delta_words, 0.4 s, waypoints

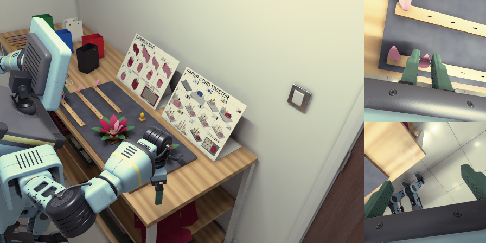R -19 854 739, 0 100 0, 25 0 -97, 110. L -531 962 1454, 32 91 26, 63 0 -78, 20. Base. Camera 1062, 5 61 79, 100 -9 0

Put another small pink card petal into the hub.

R left 1 ccw 1 L right 51 up 37 near 38 ccw 17 tipright 1 close 1
